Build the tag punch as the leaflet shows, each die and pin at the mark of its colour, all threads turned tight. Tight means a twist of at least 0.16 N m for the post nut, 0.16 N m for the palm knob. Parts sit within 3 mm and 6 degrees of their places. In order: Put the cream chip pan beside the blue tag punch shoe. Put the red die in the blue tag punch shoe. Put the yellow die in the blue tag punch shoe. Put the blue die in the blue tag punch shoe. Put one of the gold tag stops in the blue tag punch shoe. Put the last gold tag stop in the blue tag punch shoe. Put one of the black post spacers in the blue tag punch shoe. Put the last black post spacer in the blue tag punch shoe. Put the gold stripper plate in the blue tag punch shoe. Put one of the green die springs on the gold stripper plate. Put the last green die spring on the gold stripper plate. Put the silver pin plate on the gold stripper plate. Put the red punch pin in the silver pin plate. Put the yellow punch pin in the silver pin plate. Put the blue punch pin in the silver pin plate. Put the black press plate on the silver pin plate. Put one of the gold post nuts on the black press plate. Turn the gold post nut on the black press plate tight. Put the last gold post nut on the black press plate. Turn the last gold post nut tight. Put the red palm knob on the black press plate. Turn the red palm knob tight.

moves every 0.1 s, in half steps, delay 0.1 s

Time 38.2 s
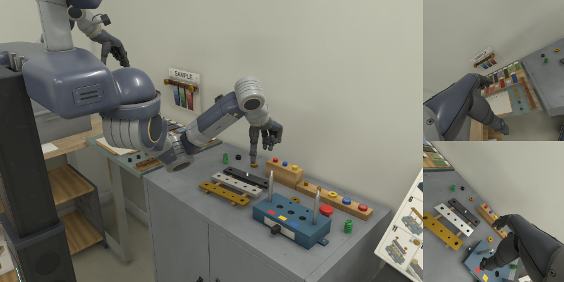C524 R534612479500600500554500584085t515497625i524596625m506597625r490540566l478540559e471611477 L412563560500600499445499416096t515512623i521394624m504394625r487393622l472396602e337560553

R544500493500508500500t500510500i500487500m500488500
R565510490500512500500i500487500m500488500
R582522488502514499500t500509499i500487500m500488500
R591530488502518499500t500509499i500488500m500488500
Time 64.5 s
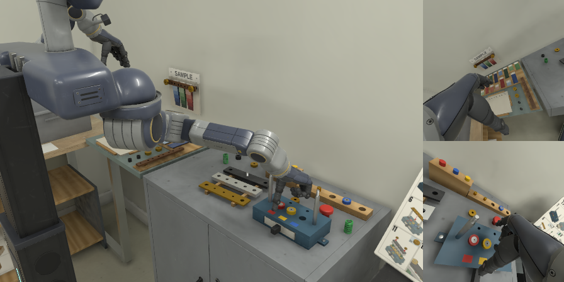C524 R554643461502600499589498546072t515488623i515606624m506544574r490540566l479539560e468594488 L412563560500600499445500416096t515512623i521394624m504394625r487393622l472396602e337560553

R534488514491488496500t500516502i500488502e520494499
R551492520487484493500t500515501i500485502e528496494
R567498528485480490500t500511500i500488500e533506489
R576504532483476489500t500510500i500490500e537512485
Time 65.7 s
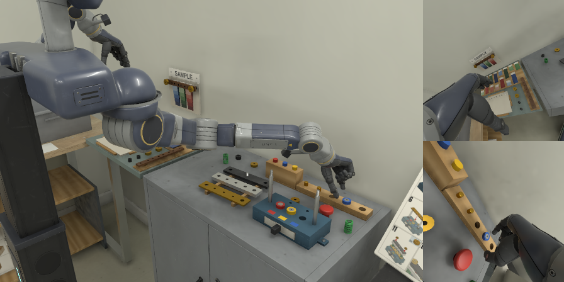C524 R597645479533591475559501581026t515518624i515575626m506544574r490540566l479539559e491597478 L412563560500600499445500416096t515512623i521394624m504394625r487393622l472396602e337560553

R522514507497492495500i500502500m500500501r500500501l500500501
R511508503500496496500m500500501
hold
hold
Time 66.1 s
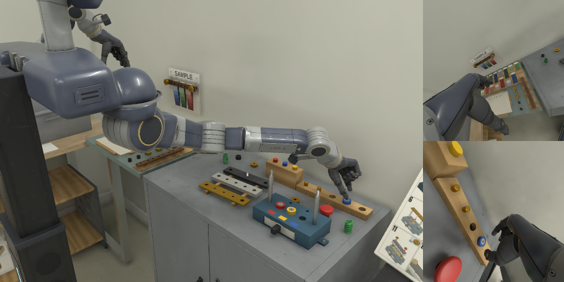C524 R603648481539588475553501585023t515520624i515573625m506543574r490540566l479539560e495598474 L412563560500600499445500416096t515512623i521394624m504394625r487393622l472396602e337560553

hold
hold
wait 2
R498506496
R498512496
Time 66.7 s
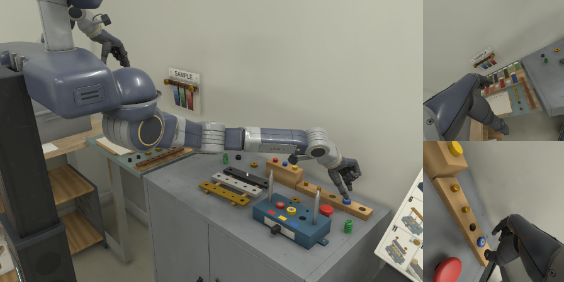C524 R603648481540588475553500585024t515520624i515574625m506544574r490540566l479539560e495598474 L412563560500600499445500416096t515512623i521394624m504394625r487393622l472396602e337560553

R496518497
R495520496500502500500
R498520496
R499516498
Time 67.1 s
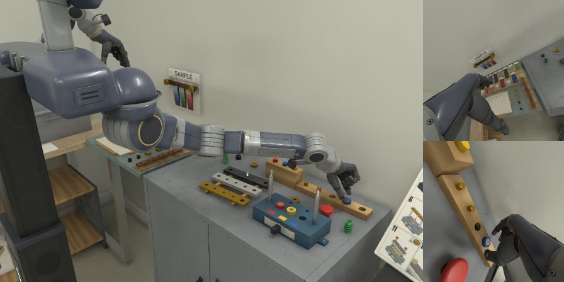C524 R602652481539588475554500584024t515520624i515574625m506544574r490540566l479539560e495600474 L412563560500600499445500416096t515512623i521394624m504394625r487393622l472396602e337560553

R498510496
R498506496
hold
hold
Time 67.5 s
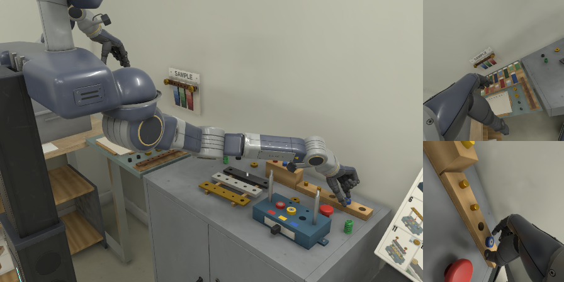C524 R602655481539588475554500584024t515520624i515574625m506544574r490540566l479539560e495601473 L412563560500600499445500416096t515512623i521394624m504394625r487393622l472396602e337560553

Rt500505500i500496500
Ri500495500
Rt500505500
Rt500504500i500495500
Rt500504500i500495500
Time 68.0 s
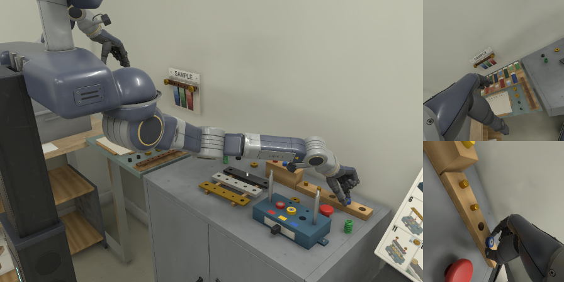C524 R602655481539588475554500584017t515525624i515570625m506543574r490540566l479539560e495601473 L412563560500600499445500416096t515512623i521394624m504394625r487393622l472396602e337560553

Rt500504500i499500500
Rt500504500i500501500
Rt500502499i500496499
Rt500507498i501489498m500500498r500500498l500500498
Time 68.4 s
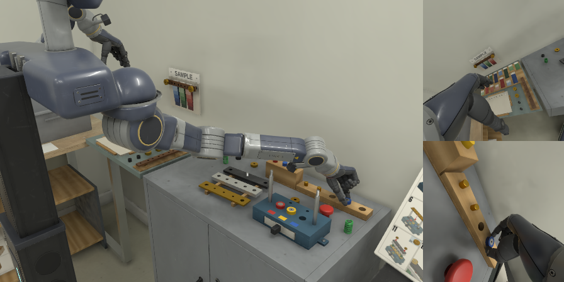C524 R602655481539588475554500584013t515528624i515569626m506543574r490540566l479539560e495601473 L412563560500600499445500416096t515512623i521394624m504394625r487393622l472396602e337560553

Rt501512496i502484496m500500497r500500497l501500497
Rt501514496m500500497
Rt501514496m500500497r500500497l501501497
Ri502486496m500500497r500500497
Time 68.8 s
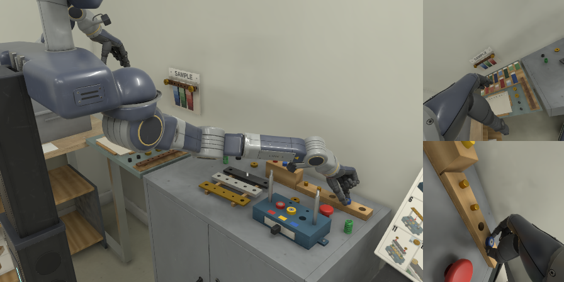C524 R602655481539588475554500584011t515529624i515566625m506543572r491540564l479539557e495601473 L412563560500600499445500416096t515512623i521394624m504394625r487393622l472396602e337560553

Rm500500497l500500498
Rm500500497r499500497l500500498
R499496498
R499486498m500500497r500500497l500501498
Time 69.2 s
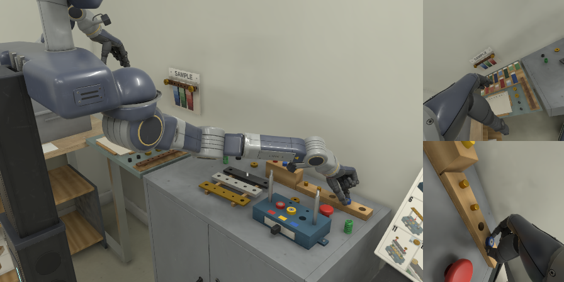C524 R602655481539588475554500584011t515529624i515566625m507544568r490540560l479540554e495601473 L412563560500600499445500416096t515512623i521394624m504394625r487393622l472396602e337560553

R499472498
R499454498m500500497r500501498l500501498e502478512
R497436495e502470517
R485424488500496500500e494472519
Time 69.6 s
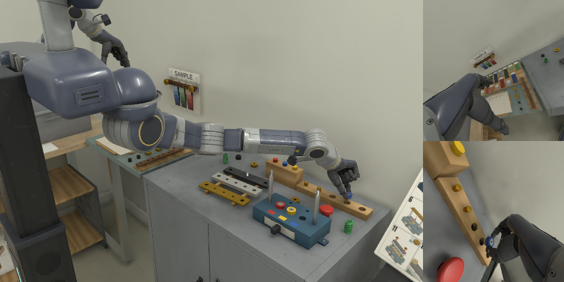C524 R602647481539588475554500584011t515529624i515566625m507544564r490541558l479541552e494599475 L412563560500600499445500416096t515512623i521394624m504394625r487393622l472396602e337560553

R468420478500492500500m500501499r500501499l500501499e486478521
R449436464500488500500e476490519
R434458451500488500500e470502516
R424478445500488500500r499501499e465514512
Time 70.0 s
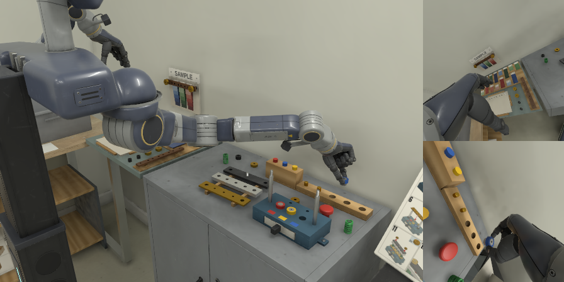C524 R594632475542588478548500588011t515529624i515566625m507544563r490542557l478542551e491595479 L412563560500600499445499416096t515512623i521394624m504394625r487393622l472396602e337560553

R420492443499486503500e465520507
R420500443499486503500e470522502
R420506443501488502500e472526499
R423518444500488500500e472532494
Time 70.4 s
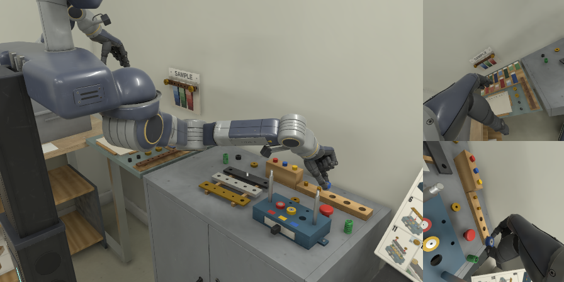C524 R576630464544588482539500592011t515529624i515566625m507545563r489542556l478542551e483599481 L412563560500600499445499416096t515512623i521394624m504394625r487393622l472396602e337560553

R426532446498488501500e474534489
R444544457499490503500e478534484
R464552471499492503500e483532484
R482546483e487522489
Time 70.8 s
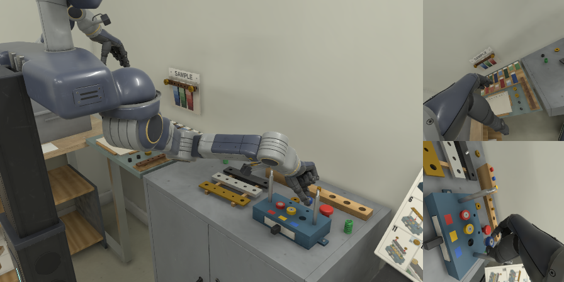C524 R562638454545588485531500595011t515529624i515566625m507545563r489542556l478542551e476606479 L412563560500600499445500416096t515512623i521394624m504394625r487393622l472396602e337560553

R494532492
R496516497
hold
hold
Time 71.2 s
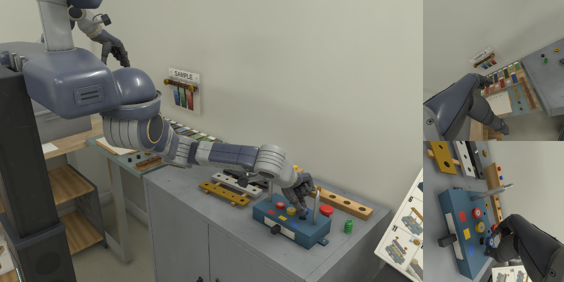C524 R561644453545588485530500595011t515529624i515566625m507545563r489542556l478542551e474610477 L412563560500600499445499416096t515512623i521394624m504394625r487393622l472396602e337560553

hold
R501500497
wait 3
R498502496502500499500
R498506496
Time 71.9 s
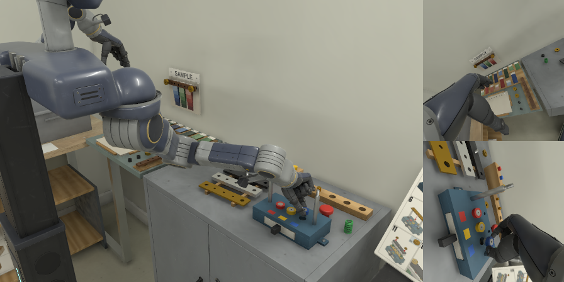C524 R561644453545588485530500595011t515529624i515566625m507545563r489542556l478542551e474610477 L412563560500600499445500416096t515512623i521394624m504394625r487393622l472396602e337560553

R498508496504500498500
R499510498
R499510498
R499508498
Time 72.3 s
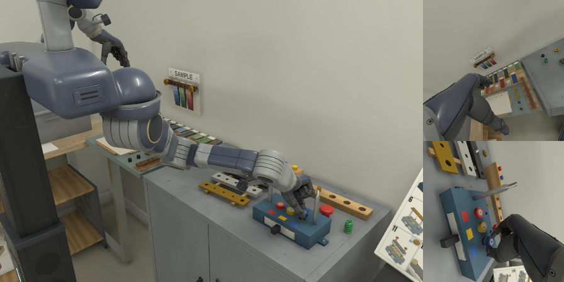C524 R561646453545588487531498595011t515529624i515566625m507545563r489542556l478542551e473611477 L412563560500600499445500416096t515512623i521394624m504394625r487393622l472396602e337560553

R499508498
R499510498
R501514497t502513497r500501500
R501496497
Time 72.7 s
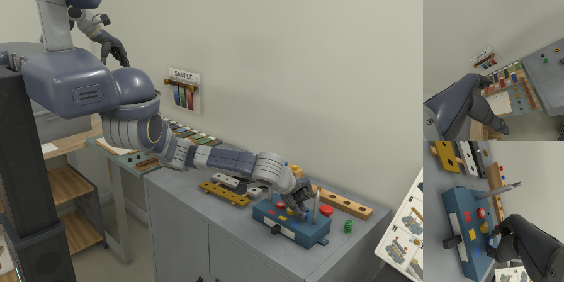C524 R560648453545588487530498595011t515529624i515565625m507545563r489542556l478542551e472611476 L412563560500600499445500416096t515512623i521394624m504394625r487393622l472396602e337560553

R501488497
hold
hold
hold
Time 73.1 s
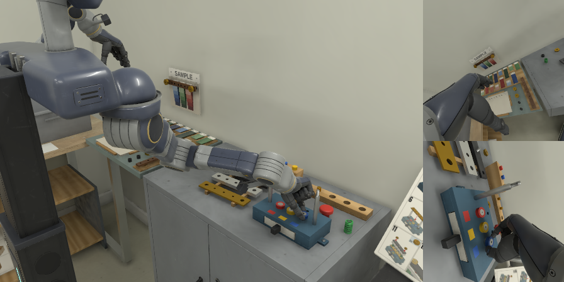C524 R561647453545588487530499595011t516529624i515565625m507545563r490543556l478542551e472611476 L412563560500600499445500416096t515512623i521394624m504394625r487393622l472396602e337560553

hold
R501492497
R501484497
R499484498
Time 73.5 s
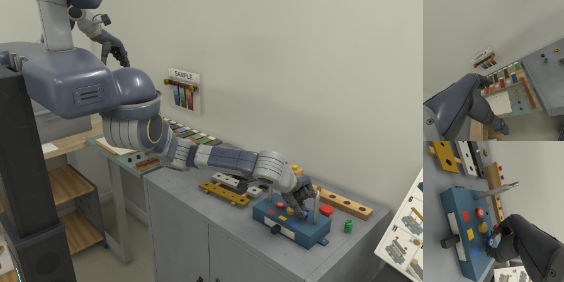C524 R561646453545588487530499595011t516529624i515565625m507545563r490543556l478542551e473611476 L412563560500600499445500416096t515512623i521394624m504394625r487393622l472396602e337560553

R498488496
R500492496
hold
hold
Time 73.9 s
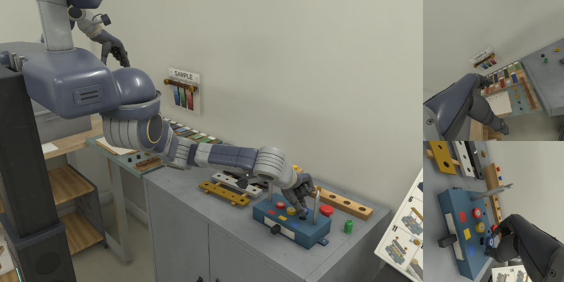C524 R561644453545588487531498595011t516529624i515565625m507545563r490543556l478542551e473611477 L412563560500600499445500416096t515512623i521394624m504394625r487393622l472396602e337560553

R499500498
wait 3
R499502498
R500506500497500499500
R498508501496500500500
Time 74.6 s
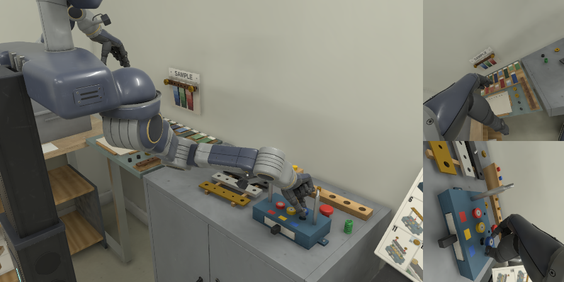C524 R561644453545588487530499595011t516529624i515565625m507545563r490543556l478542551e473611477 L412563560500600499445500416096t515512623i521394624m504394625r487393622l472396602e337560553

R497510499
R499510498
R499508498
R499510498
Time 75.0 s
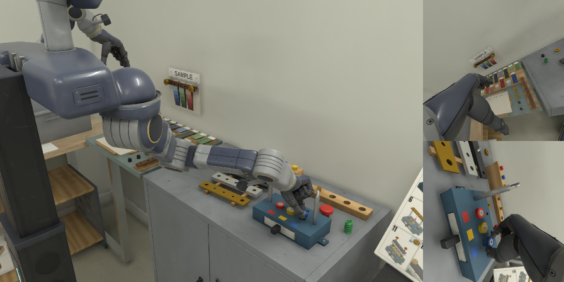C524 R561646453545588485530500595011t516529624i515565625m507545563r490543556l478542551e472612476 L412563560500600499445500416096t515512623i521394624m504394625r487393622l472396602e337560553

R501512497e498500501
R501512497t500514496e500498500
hold
R499502498
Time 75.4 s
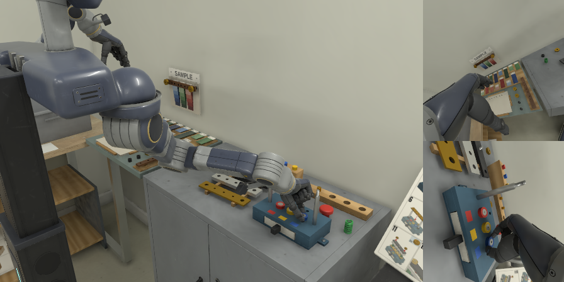C524 R561649453545588485530501595011t515528624i515565625m507545563r490543556l478542551e471612476 L412563560500600499445499416096t515512623i521394624m504394625r487393622l472396602e337560553

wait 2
Rt501512497i502488497
Rt501506499i501495499
Rt500499500i500501500
Rt500498500i500502500
Rt500497500i500503500
Rt500497500i500504500
Rt500497500i500505500
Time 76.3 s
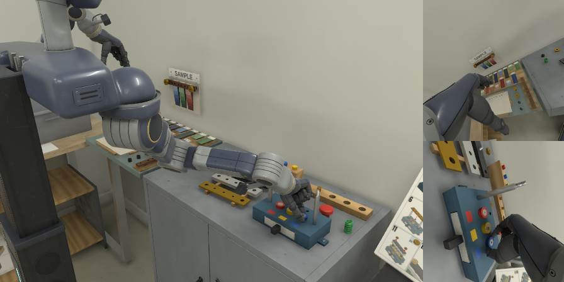C524 R561649454545588485530500595014t515526624i515566625m507545563r490543556l478542551e471612476 L412563560500600499445500416096t515512623i521394624m504394625r487393622l472396602e337560553

Rt500497500i500505500
Rt501497500
hold
Ri500502501
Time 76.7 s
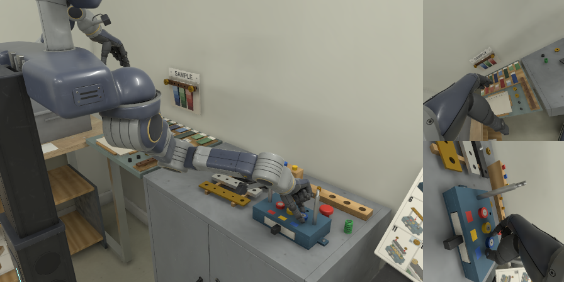C524 R561649454545588485530500595021t515522624i515571625m507545563r490543556l478542551e471612476 L412563560500600499445500416096t515512623i521394624m504394625r487393622l472396602e337560553

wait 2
Ri500501500
Rt500501500
hold
Re507484512
Re516460526
Re520448530
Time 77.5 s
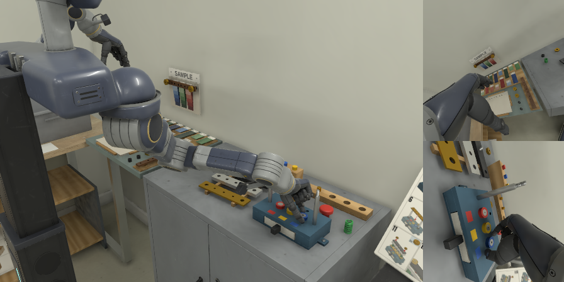C524 R560649453545588485530500595021t515522624i515572625m507545563r490543556l478542551e472611477 L412563560500600499445500416096t515512623i521394624m504394625r487393622l472396602e337560553

Rt500501500e522442529
Ri501500500e523440526
Re522448520
hold
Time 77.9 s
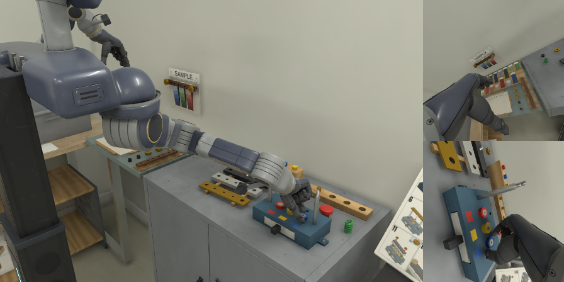C524 R561649454545588485531500595021t515523624i515572625m507545563r490543556l478542551e476598483 L412563560500600499445500416096t515512623i521394624m504394625r487393622l472396602e337560553

hold
R499498498m500499503r500499502l500499502
R501482502t501502500i500499500m500499511r500497510l501497508
R505466509499502503500t501507499i500493499m500499509r500498508l501497507e501472511
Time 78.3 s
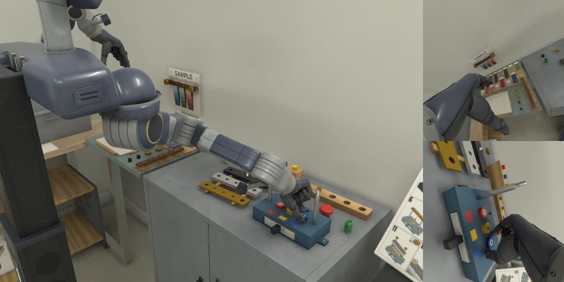C524 R561649454545588485531500595020t515523624i516572625m507544564r490543556l478542551e478595485 L412563560500600499445500416096t515512623i521394624m504394625r487393622l472396602e337560553

R513468534503510510500t501513497i501488497m500500503r500500503l501499502
R521476561507518517500t500501500i500499500m500500503r500500503l500500502
R527484576508522519500t500499500i500501500r500500502
R530490582509524518500t500502500i500498500m500500501r500500501l500500501e498454513
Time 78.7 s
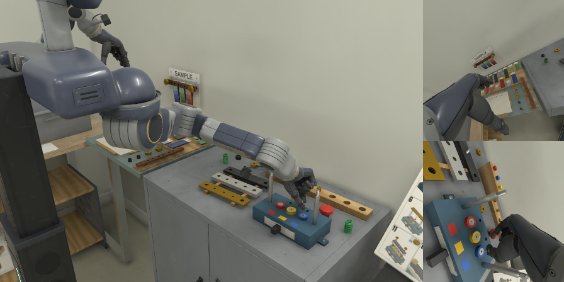C524 R563643462537591484537501593006t516532623i516563624m507543571r490541563l479539557e477587488 L412563560500600499445500416096t515512623i521394624m504394625r487393622l472396602e337560553

R530496582512524519500t500499500i500501500m499501501r500500501l500500501e505456509
R529496580512522519500t500504499i500496499m500501499r500500499l501500499e509466504
R529498580511522517500t500495501i499503501m500500501r500499501l501500501e512474501
R529498580513524516500m500500501e517478498
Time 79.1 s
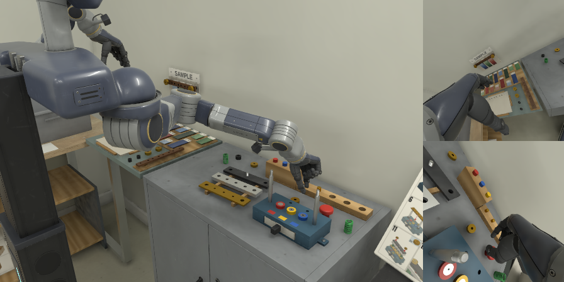C524 R569642480521597486553501585009t515530623i516565624m506544574r490541565l478539559e478578490 L412564560500600499445500416096t515512623i521394624m504394625r487393622l472396602e337560553

R528502578516524517500r500500501l500500501e524484494
R527506576516522517500e529490491
R524512567514520513500e528502490
R519518553512518510500e522506491
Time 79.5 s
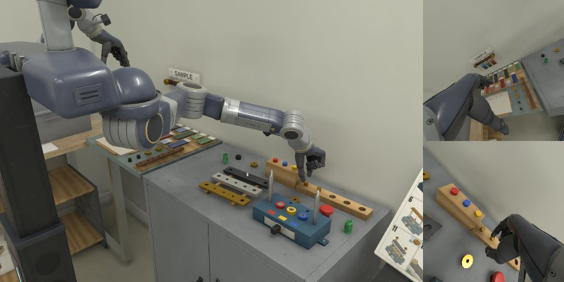C524 R575643499506600494567501574014t515527624i515567625m506544574r490540566l479539560e483574488 L412564560500600499445500416096t515512623i521394624m504394625r487393622l472396602e337560553

R511522533509510504500e514510493
R505520513505504502500
R499512503
R499502498
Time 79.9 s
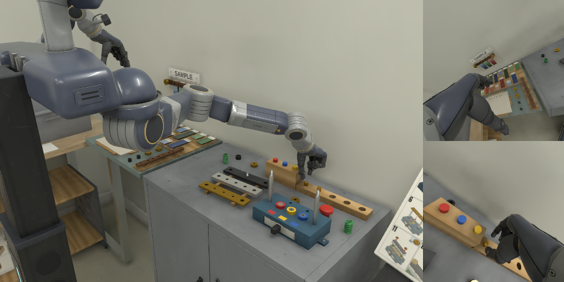C524 R578647508500600500573500568014t515526624i515567625m506544574r490540566l479539560e486576487 L412563560500600499445500416096t515512623i521394624m504394625r487393622l472396602e337560553

hold
hold
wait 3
R501506497
R501512497
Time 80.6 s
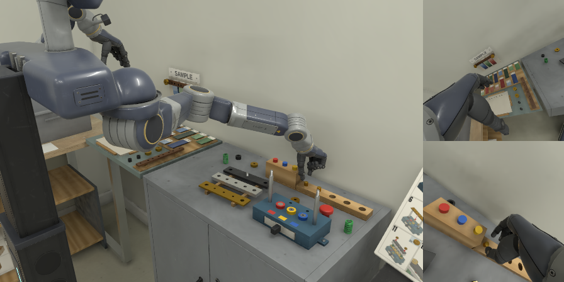C524 R578648508500600500573500568014t515526624i515567625m506544574r490540566l479539560e486576487 L412563560500600499445499416096t515512623i521394624m504394625r487393622l472396602e337560553

R502518495
R502522495500502500500
R501520497
R499516498
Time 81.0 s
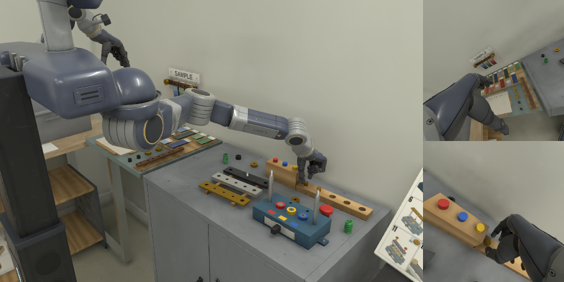C524 R578651508500600500574500568014t515526624i515567625m506544574r490540566l479539560e487579486 L412563560500600499445500416096t515512623i521394624m504394625r487393622l472396602e337560553

R498510496
R498506496
hold
hold
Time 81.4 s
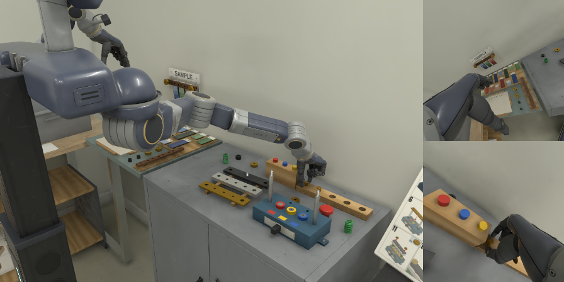C524 R578655508500600500574500567014t515526624i515567625m506544574r490540566l479539560e487580486 L412563560500600499445500416096t515512623i521394624m504394625r487393622l472396602e337560553

Rt500504500i500497500
hold
Rt500504500i500496500
Rt500504500i500496500
Ri500496500
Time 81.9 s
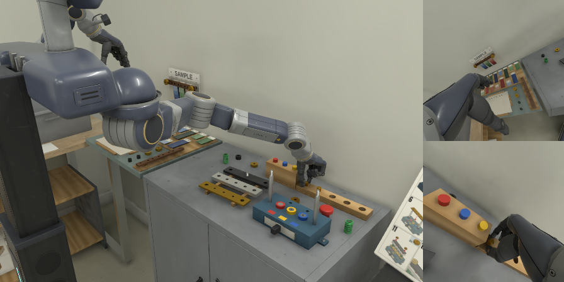C524 R578655508500600500574500567010t516529624i515565625m506544574r490540566l479539560e487581486 L412563560500600499445500416096t515512623i521394624m504394625r487393622l472396602e337560553

Rt499503500i500496500
Rt499503500i500496500
Rt499504500i500496500
Rt500499500i500499500
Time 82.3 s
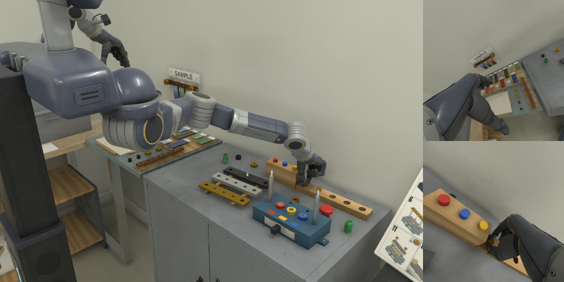C524 R578655508500600500574500567004t515533624i516560625m506544574r490540566l479539560e487580486 L412563560500600499445500416096t515512623i521394624m504394625r487393622l472396602e337560553

Rt501505498i501495498m500500499r500500499l500500499
Rt501511496i502489496m500500497r500500497l500500497
Rt502515495i503486495l501500497
Ri502487495m500500497r500500497
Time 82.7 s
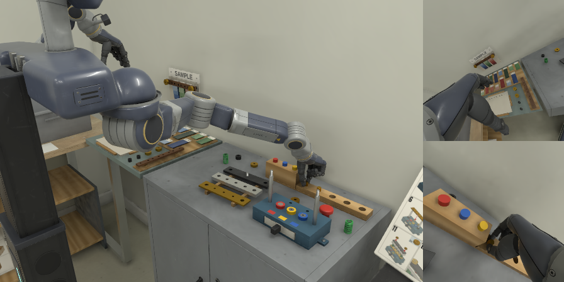C524 R578655508500600500574500567002t515534624i516558625m506544573r490540565l478539559e487580486 L412563560500600499445500416096t515512623i521394624m504394625r487393622l472396602e337560553

Rt502515495i502487495m500500497r500500497l501501498
Ri502486495m500500497l501501498
Ri502486495m500500497r500500497l500500498
Rt502515495m500500497r500500497l500500498
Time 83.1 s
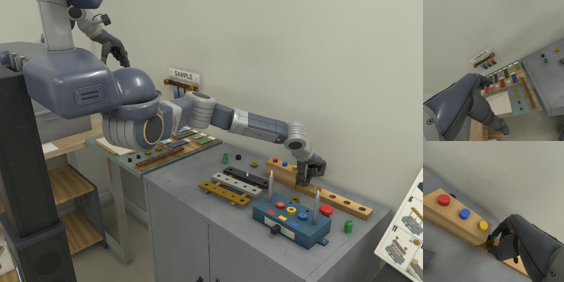C524 R578655508500600500574500567001t515535624i516558625m506544570r490540561l479540555e487580486 L412563560500600499445500416096t515512623i521394624m504394625r487393622l472396602e337560553

R501496497m500500497l500500498
R501486497m500500497r500501497l500501498
R498474496500498500500
R494470489500490500500m500500497l500501498
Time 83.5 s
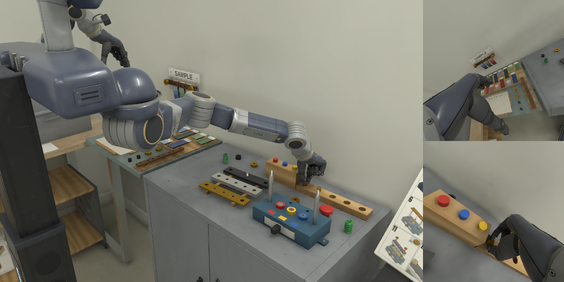C524 R578654508500600500574500567001t515535624i516558625m506544566r490540559l479540553e487580486 L412563560500600499445500416096t515512623i521394624m504394625r487393622l472396602e337560553

R489476479500482500500e509480500
R485482472500474500500m500501498r500501499l500501499
R483486468500466500500
R481488465501464502500
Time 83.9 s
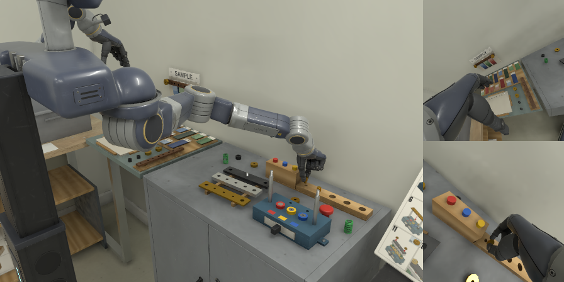C524 R576648505501600499564500576001t515535624i516558625m507544563r490541557l478541551e488576486 L412563560500600499445500416096t515512623i521394624m504394625r487393622l472396602e337560553

R481488465501464502500r499501499
R481490465500464500500e526492489
R480492466500466500500
R479492464501466502500
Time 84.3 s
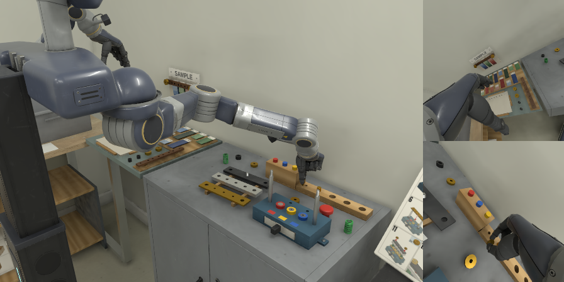C524 R572646497501600500541500591002t515535624i516558625m507545563r490542556l478542551e492575484 L412564560500600499445500416096t515512623i521394624m504394625r487393622l472396602e337560553

R481492465501464502500
R481494465500464500500
R480494466500466500500
R479494464499466503500e521502484
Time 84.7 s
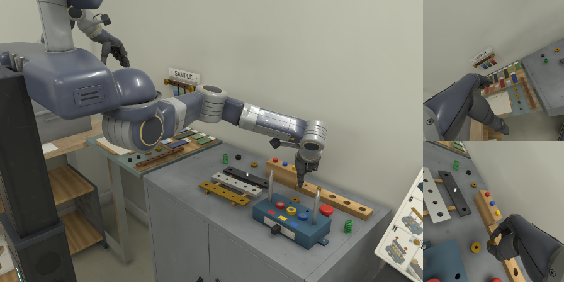C524 R567644490501600500514500599002t515535624i516558625m507545563r489542556l478542551e496575482 L412563560500600499445500416096t515512623i521394624m504394625r487393622l472396602e337560553

R480494463499464503500e525500482
R481494465500464500500e519504485
R481494465500466500500e516508487
R480496466501466502500e519504485
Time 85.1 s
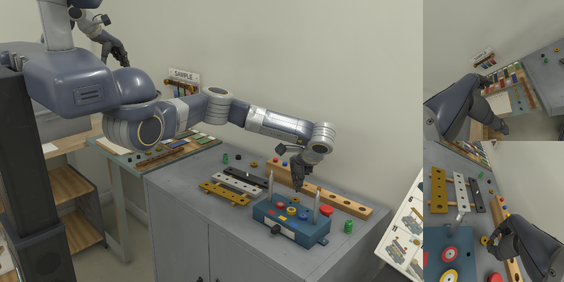C524 R563643483501600500487500599002t515535624i516558625m507545563r489542556l478542551e500576479 L412564560500600499445499416096t515512623i521394624m504394625r487393622l472396602e337560553

R480498466501466502500
R482498471500468500500
R486502473498474501500
R489506479498484501500
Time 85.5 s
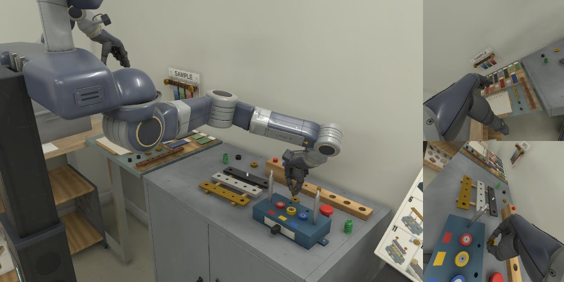C524 R559643476501600500462500592002t515535624i516558625m507545563r489542556l478542551e503577476 L412563560500600499445500416096t515512623i521394624m504394625r487393622l472396602e337560553

R490508485500490500500
hold
R498500496
hold
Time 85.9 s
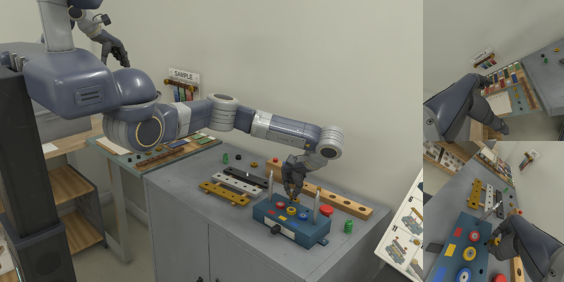C524 R557644473501600500454500589002t515535624i516558625m507545563r489542556l478542551e504579476 L412563560500600499445500416096t515512623i521394624m504394625r487393622l472396602e337560553

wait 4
R498500496503500501500
R497502495509500500500
R497506495511500499500
R497508495
